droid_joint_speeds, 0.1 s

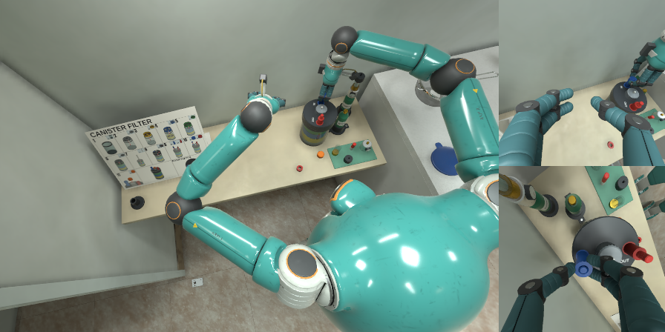R joints 96 43 -72 71 96 -91 -96, 554 -123 231, 0 4 -100, -81 58 2, 15, tips 0 -16 145, 12 15 146, -12 17 146. L joints 72 59 -32 120 -114 81 -50, 521 119 367, 65 -36 -67, -49 -87 0, 25, tips 0 22 145, 12 -20 146, -12 -20 147. Torso joints 483. Base. Camera 73 285 988, 38 -5 -93, -33 -94 -8

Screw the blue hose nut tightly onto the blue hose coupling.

[-0.01, 0.04, 0.01, 0.14, -0.10, 0.03, 2.29, 1.00, 0.000, 0.000, 0.000, 0.000, 0.000, 0.000, 0.000, 0.000, 0.000, 0.00, 0.00, 0.00, 0.00, 0.00, 0.00, 0.00, 0.80, 0.000, 0.000, 0.000, 0.000, 0.000, 0.000, 0.000, 0.000, 0.000, 0.000, 0.000, 0.000, 0.00]
